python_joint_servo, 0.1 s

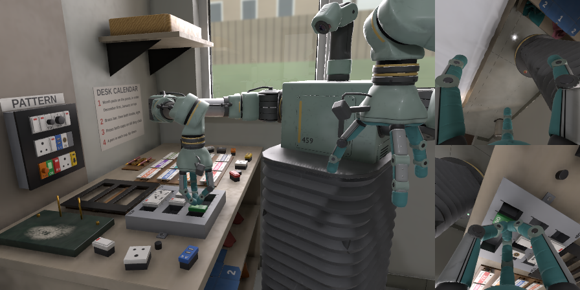R joints 90 47 -86 123 -126 114 -79, 411 -200 71, 0 0 -100, 47 -88 0, 0, tips 0 -7 145, 5 3 145, -5 2 145. L joints 121 50 -92 124 -102 119 -55, 362 221 227, 0 0 -100, 0 -100 0, 142, tips 0 82 147, 71 -41 147, -71 -41 147. Torso joints 243. Base. Camera 860 338 398, -68 -69 -24, -70 71 -3
right.servo_j([1.578, 0.816, -1.504, 2.151, -2.192, 1.995, -1.384])
right.gripper.move(0.000)
right.move_thumb(0.000, -0.007, 0.145)
right.move_index(0.005, 0.003, 0.145)
right.move_middle(-0.005, 0.002, 0.145)
left.servo_j([2.112, 0.878, -1.612, 2.166, -1.780, 2.080, -0.967])
left.gripper.move(0.142)
left.move_thumb(0.000, 0.082, 0.147)
left.move_index(0.071, -0.041, 0.147)
left.move_middle(-0.071, -0.041, 0.147)
torso.move(0.243)
base.move(0.000, 0.000, 0.000)

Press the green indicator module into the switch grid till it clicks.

right.servo_j([1.634, 0.794, -1.520, 1.998, -2.163, 2.011, -1.495])
right.gripper.move(0.037)
right.move_thumb(0.000, -0.028, 0.147)
right.move_index(0.024, 0.014, 0.147)
right.move_middle(-0.024, 0.014, 0.147)
left.servo_j([2.113, 0.880, -1.610, 2.170, -1.778, 2.080, -0.963])
